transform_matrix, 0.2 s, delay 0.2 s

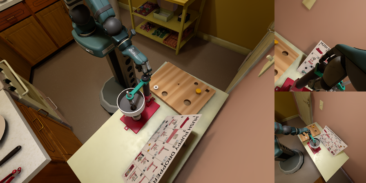R 96 522 285, 2 23 -97, 9 97 23, 38, tips 15 11 124, 16 83 126, 6 44 74. Base. Camera 380 820 788, -31 -43 -85, -68 73 -11
matrix: -0.995 0.095 0.023 0.096 0.097 0.969 0.226 0.522 -0.001 0.227 -0.974 0.285; gripper: 0.038; thumb: 0.015 0.011 0.124; index: 0.016 0.083 0.126; middle: 0.006 0.044 0.074
base: 0.000 0.000 0.000

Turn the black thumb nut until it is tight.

matrix: -0.995 0.097 0.022 0.096 0.099 0.970 0.221 0.523 0.000 0.222 -0.975 0.283; gripper: 0.034; thumb: 0.015 0.010 0.124; index: 0.016 0.075 0.125
